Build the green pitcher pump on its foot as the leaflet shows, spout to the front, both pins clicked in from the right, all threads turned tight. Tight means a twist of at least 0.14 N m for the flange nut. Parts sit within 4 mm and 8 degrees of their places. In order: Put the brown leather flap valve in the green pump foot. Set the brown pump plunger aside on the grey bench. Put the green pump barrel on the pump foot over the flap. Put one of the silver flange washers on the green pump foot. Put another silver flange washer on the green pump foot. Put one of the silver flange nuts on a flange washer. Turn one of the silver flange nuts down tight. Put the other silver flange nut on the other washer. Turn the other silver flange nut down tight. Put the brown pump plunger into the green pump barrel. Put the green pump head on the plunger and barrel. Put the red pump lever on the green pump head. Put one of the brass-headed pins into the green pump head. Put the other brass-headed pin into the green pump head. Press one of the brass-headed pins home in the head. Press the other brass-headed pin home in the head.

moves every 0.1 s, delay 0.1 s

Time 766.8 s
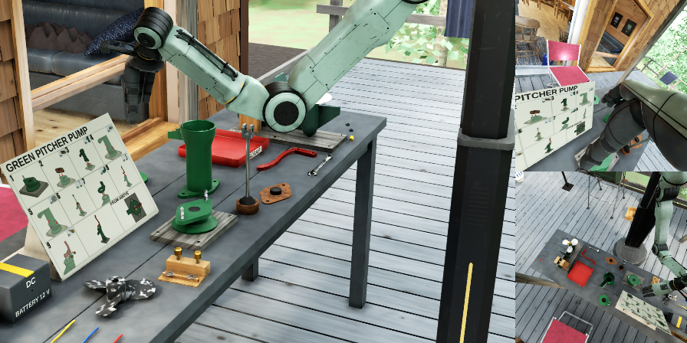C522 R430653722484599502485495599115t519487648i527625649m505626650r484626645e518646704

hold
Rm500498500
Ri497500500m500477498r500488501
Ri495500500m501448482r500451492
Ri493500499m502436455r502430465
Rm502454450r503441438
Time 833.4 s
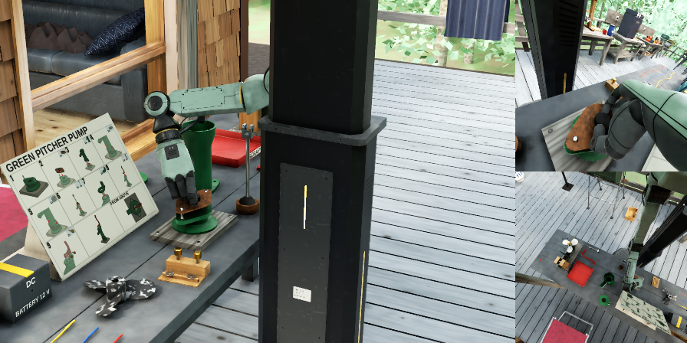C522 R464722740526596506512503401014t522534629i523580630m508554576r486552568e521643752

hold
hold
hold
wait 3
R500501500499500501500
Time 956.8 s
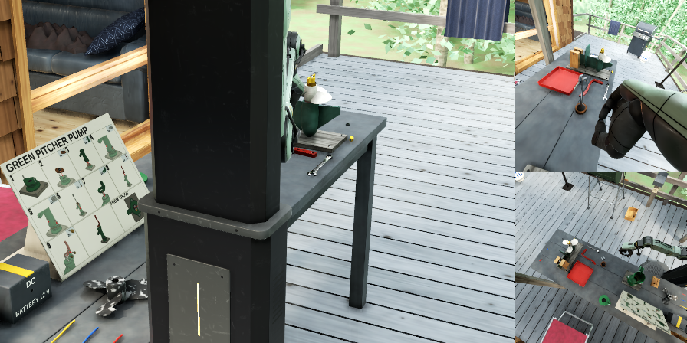C522 R510673771465593511550508586000t522540629i524567632m508553581r487549572e510648657

B470500499
B474500499
B478500499
B482500499
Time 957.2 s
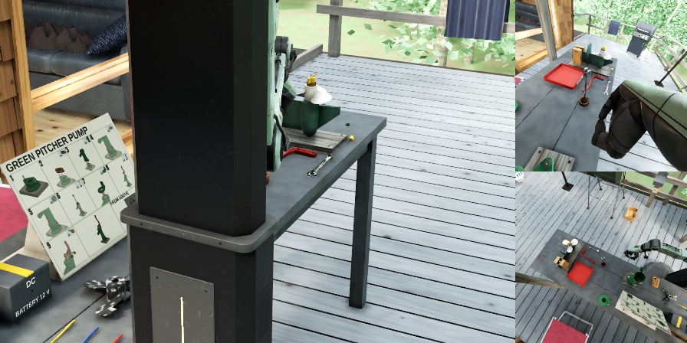C522 R505673759465593512551508586000t522540629i524567632m508553581r487549572e504648645

B486500499
B491500500
B495500500
hold
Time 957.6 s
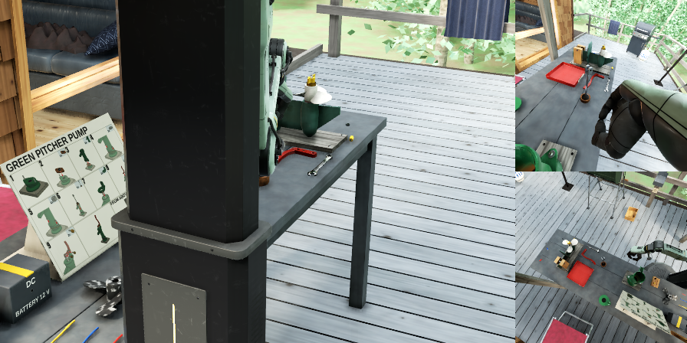C522 R503673754465593512551508586000t522540629i524567632m508553581r487549572e502648639

hold
hold
hold
hold
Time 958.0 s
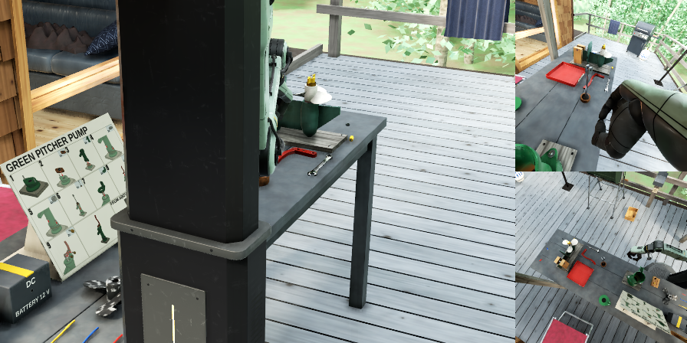C522 R503674754465593511551509586000t522540629i524567632m508553581r487549572e502648639

hold
hold
hold
R486495500500502500500
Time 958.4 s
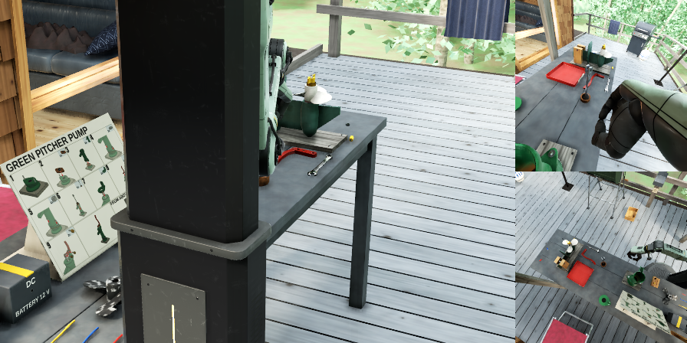C522 R503673754465593512551509586000t522540629i524567632m508553581r487549572e502648639

R472491497500505499500
R464493488500509498500
R463497478499512498500
R468502467499514498500t501503499i501496498
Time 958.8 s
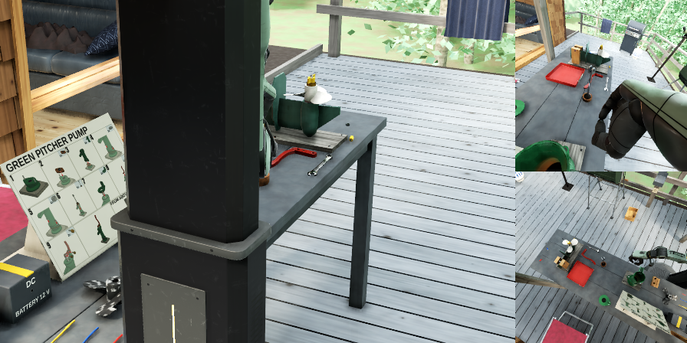C522 R491671751468594515560508580000t522540629i524567632m508553581r487549572e498649637

R476506460499515498500i501496497r500500499
R486511454499515498500t501504498m500500499r500501499
R494515450499515498500m500501498r500501498
R501517449499515498500r500501498
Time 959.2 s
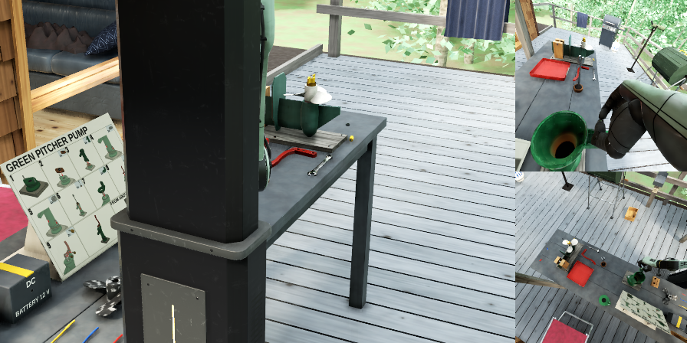C522 R482674732476595521577505564000t523540629i525567631m508553580r487550572e497651623

R506519449498515499500m500501498
R509521451498515499500
R511523454498515498500
R510526458498516498500
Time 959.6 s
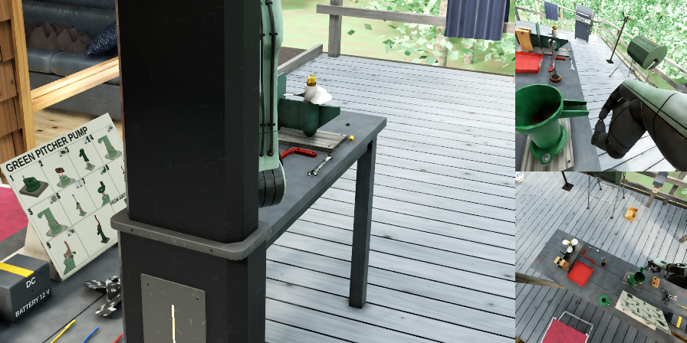C522 R486682710484595526590503544001t523540629i525567631m508554578r487551570e503650605

R506529464498517499500
R496531477497517499500
R486532491497517498500
R473529508497515498500
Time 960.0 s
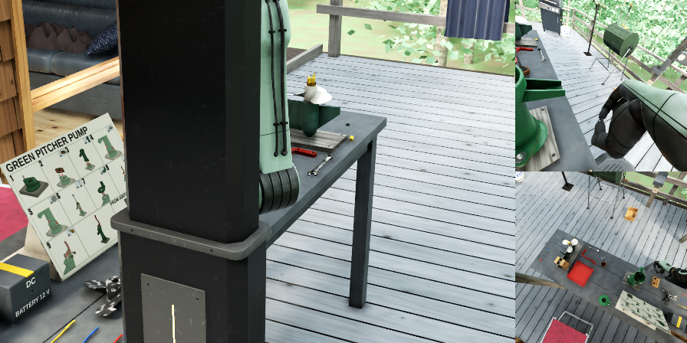C522 R487695697493596527598502519001t523540629i525567631m508554578r487551570e509649599

R462525521497512499500
R458520529497509500500
R459514531498506500500
R461510531499504500500
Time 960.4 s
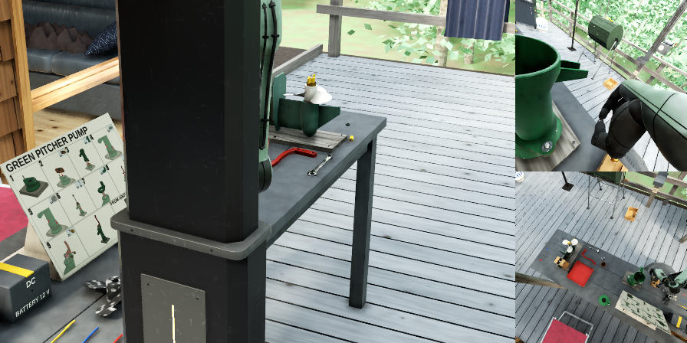C522 R471705707500597526600500501001t523540629i525567631m508554578r487551570e496651618

R464509529499502501500
R471511525499501501500
R479514518499501501500
R489518509
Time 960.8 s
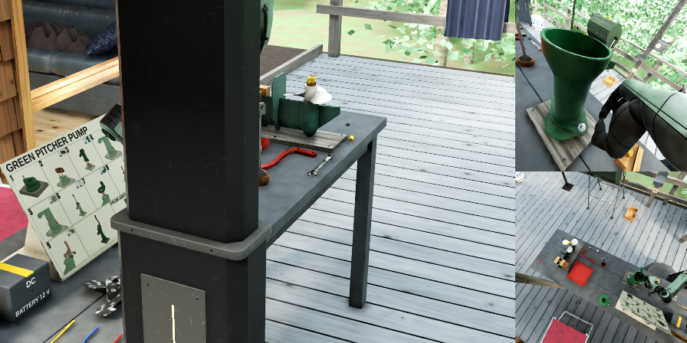C522 R456710719501597524600499497001t523540629i525567631m508554578r487551570e481647635

R497518502
R500511499
hold
Ri500497499
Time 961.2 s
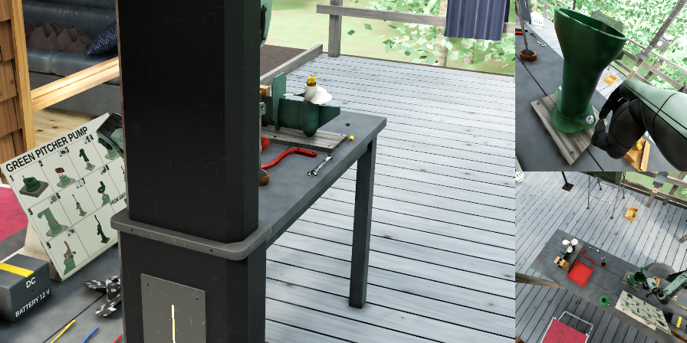C522 R454716720501597524600500497001t523540629i525567631m508554578r487551570e478646639

Rt500503498i500498499m500499501r500500501
Rm500499502r500499502
Rm500499503
Rr500499502
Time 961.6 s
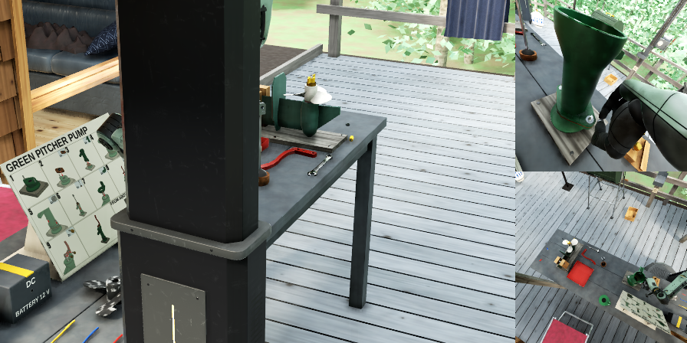C522 R454716720501597524600500497000t523541628i524567631m508553580r487550571e478646639

hold
hold
R503502504503499500500
R506504507506498500500
R507505508507498500500
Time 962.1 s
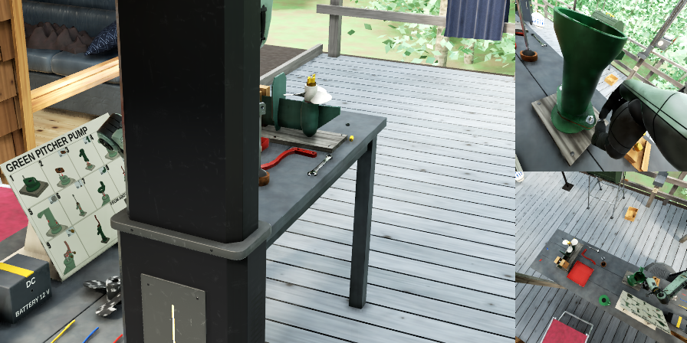C522 R454717721500597526600500498000t523541628i524567631m508553581r487549573e479646638

R506505509508498501500
R505504508507498501500
R504503505505498500500
R502501503
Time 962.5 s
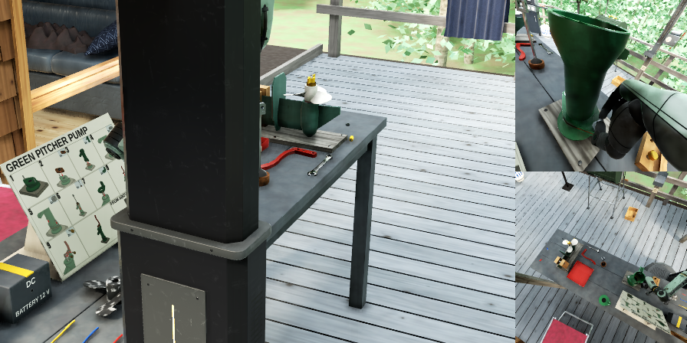C522 R457719725499593536600501501000t523541628i524567631m508553581r487549573e481647636

R501500501
hold
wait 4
R500502499
R500504499
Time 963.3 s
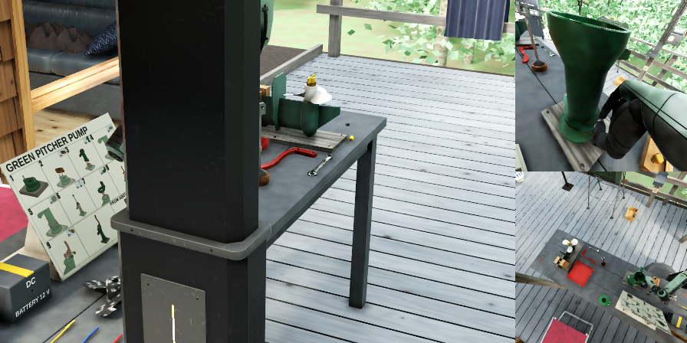C522 R458719726498593538600501502000t523541628i524567631m508553581r487549573e482647635

R500505500
R499505500
R500505500
R500504500
